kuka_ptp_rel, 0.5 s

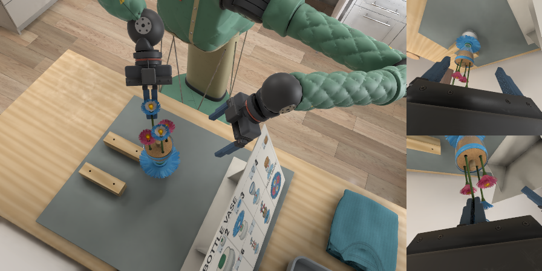R joints 133 10 -114 113 68 -40 84, 677 259 1158, 59 50 -64, -64 76 0, 5. L joints 136 86 -117 124 109 -70 -11, 613 421 1128, 38 -43 -82, 76 65 0, 100. Torso joints 586. Base. Camera 976 545 1807, -44 -20 -88, -55 83 9

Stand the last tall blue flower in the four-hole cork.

R: PTP_REL {A1 -1.17, A2 -0.11, A3 -0.12, A4 0.17, A5 -2.14, A6 -0.26, A7 1.34}
R: GRIP(0.0)
